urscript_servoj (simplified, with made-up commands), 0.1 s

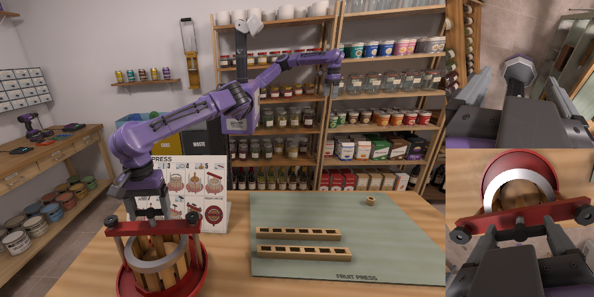R joints 147 65 -118 56 87 -97 161, -58 -808 255, 0 0 -100, 97 24 0, 79. L joints 131 38 59 86 -24 -110 87, 540 217 370, 1 0 -100, 22 -98 1, 94. Torso joints 835. Base. Camera 271 -1178 625, -27 88 -40, 96 26 -7
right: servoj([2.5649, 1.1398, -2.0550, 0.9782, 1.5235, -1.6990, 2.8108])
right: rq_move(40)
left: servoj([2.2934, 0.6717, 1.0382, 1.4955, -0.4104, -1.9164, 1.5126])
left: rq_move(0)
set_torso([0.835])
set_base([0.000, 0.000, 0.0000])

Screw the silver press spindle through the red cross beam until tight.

right: servoj([2.5668, 1.1424, -2.0566, 0.9722, 1.5242, -1.7007, 2.8145])
right: rq_move(0)
left: servoj([2.2931, 0.6706, 1.0382, 1.4949, -0.4104, -1.9163, 1.5128])
set_base([0.000, 0.000, -0.0004])
